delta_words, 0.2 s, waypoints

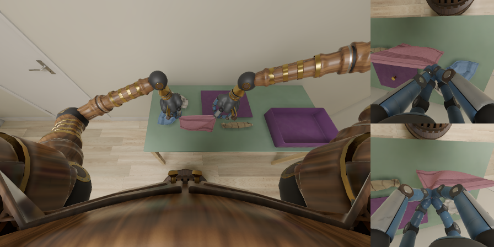R 202 671 414, -26 96 -2, -69 -17 70, 2, tips 0 -12 175, 10 -2 173, -2 9 173, -11 -1 174. L -45 666 414, 26 96 -2, -68 17 -71, 0, tips 0 10 183, 7 -2 182, -6 -5 181, -13 6 181. Base. Head 0 62. Camera 1786, 0 89 46, 100 0 0

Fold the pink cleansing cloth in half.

R right 17 down 5 near 27 tipaway 1 close 2t500511493i483502489m502485490r518501487 L right 17 down 5 near 27 tipaway 1t500471482i462502475m506537476r536494475 B500500500 E501500
